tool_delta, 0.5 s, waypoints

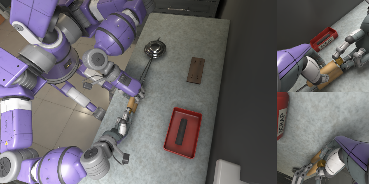R -129 569 197, 32 0 95, -7 100 2, 30, tips 15 25 125, 24 69 125, 7 69 125, -10 40 63. L -110 562 252, -1 100 -1, -91 0 41, 19, tips 15 -27 124, 21 -61 125, 4 -61 125, -13 -59 121. Base. Camera 633, -14 89 44, 99 16 0

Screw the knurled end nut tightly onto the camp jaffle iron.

R499500500500500391499t500500500i500499500m500500500r500500503 L500500500500500500485t501485496i499508497m500503499r500503499 B500500500
